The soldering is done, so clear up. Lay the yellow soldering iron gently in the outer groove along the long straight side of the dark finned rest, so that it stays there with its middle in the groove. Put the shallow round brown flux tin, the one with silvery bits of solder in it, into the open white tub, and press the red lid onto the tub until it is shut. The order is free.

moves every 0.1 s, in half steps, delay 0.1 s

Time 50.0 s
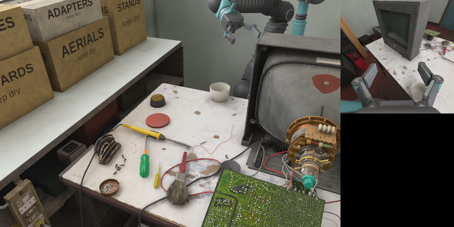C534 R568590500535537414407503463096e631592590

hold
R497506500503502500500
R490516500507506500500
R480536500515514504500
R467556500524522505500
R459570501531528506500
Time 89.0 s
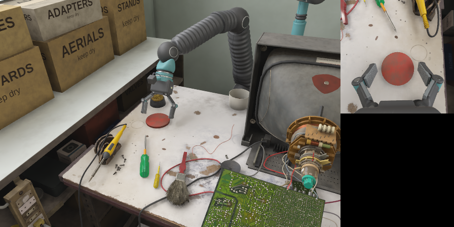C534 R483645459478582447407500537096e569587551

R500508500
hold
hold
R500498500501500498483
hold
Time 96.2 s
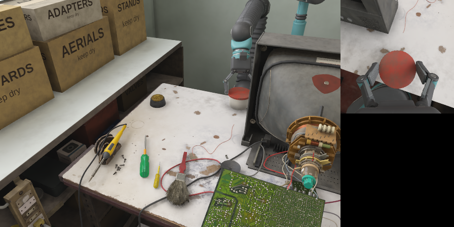C534 R561635479492582443401500513087e606587601

R467488530
R455496543
R447500550
R446502552503502500500
R455506543
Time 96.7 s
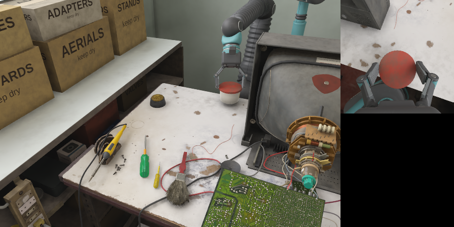C534 R551633490493581442401501513087e615588599

R469512527
R485516514
R494512505
R499506502
hold
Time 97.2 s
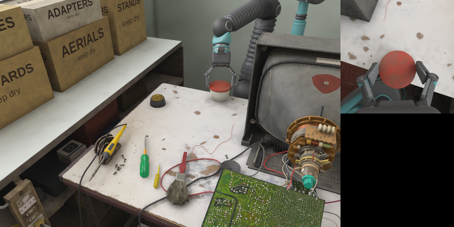C534 R545635495493582443401500514087e617588596

hold
hold
R500502500
R498504499500500500510
hold
hold
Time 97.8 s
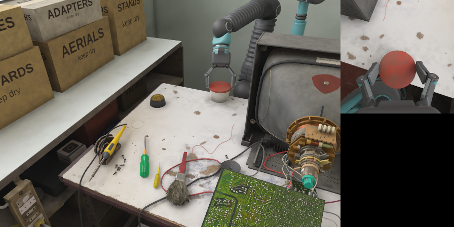C534 R545636495492582443401500514087e617588596

hold
hold
hold
R499498502
R500492503
R501480506
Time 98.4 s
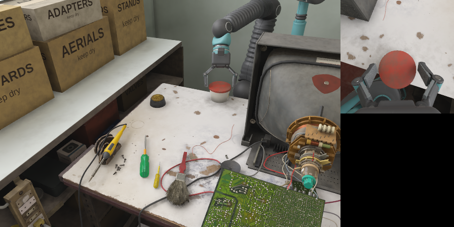C534 R545636495492582443401500514096e617588596

R502460514
R502440524
R504428531
R504426531
R503440525
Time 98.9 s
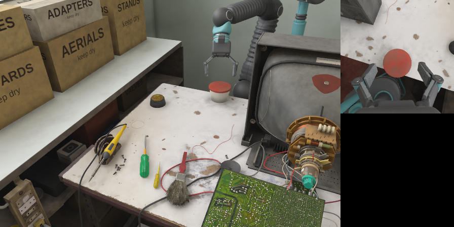C534 R546622500492582443401500514096e621590597

R502460517
R501482508
hold
hold
hold
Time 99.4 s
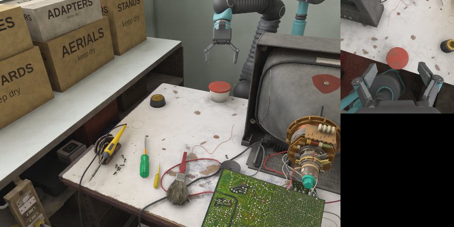C534 R546615503492582443401500514096e622590597

hold
hold
hold
hold
hold
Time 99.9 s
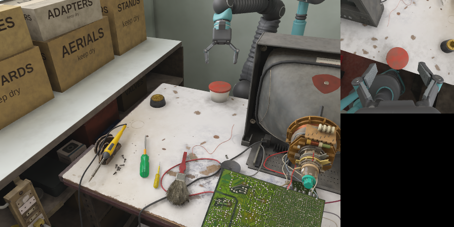C534 R546615503492582443401500514096e622590596

hold
hold
hold
hold
hold
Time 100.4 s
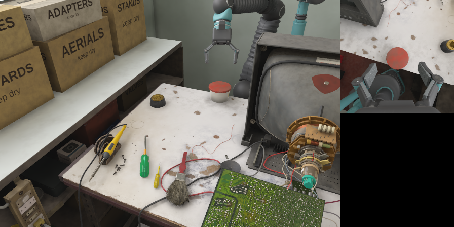C534 R546615503492582443401500514096e622590596

done
